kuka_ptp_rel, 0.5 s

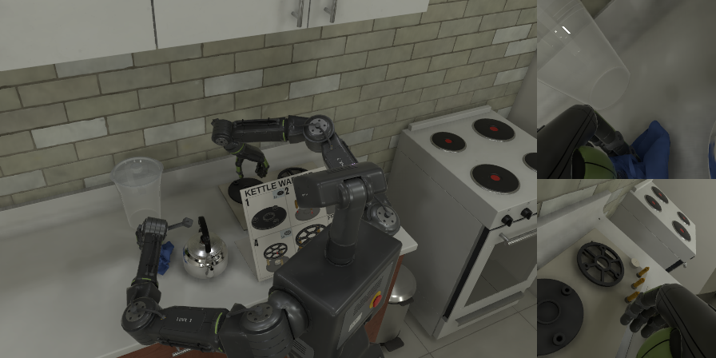R joints 113 23 -123 65 99 -109 143, 550 -277 186, -1 3 -100, -36 -93 -2, 46, tips 15 16 124, 21 78 125, 4 77 125, -13 77 122, -28 79 110. L joints 66 24 -70 75 52 -60 26, 623 77 27, -1 0 -100, -91 40 1, 1, tips 6 -36 125, 21 -47 125, 3 -57 128, -13 -48 122, -28 -48 109. Torso joints 469. Base. Camera -308 676 1206, 49 -60 -63, -75 -66 5

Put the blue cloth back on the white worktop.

R: GRIP(96.0)
R: SET_thumb({thumb_x -0.2, thumb_y -28.0, thumb_z -1.4})
R: SET_index({index_x 2.2, index_y 27.3, index_z -0.6})
R: SET_middle({middle_x 2.1, middle_y 29.8, middle_z 0.7})
R: SET_ring({ring_x 2.0, ring_y -37.9, ring_z -54.0})
R: SET_little({little_x 6.5, little_y -41.7, little_z -48.4})
L: GRIP(0.0)
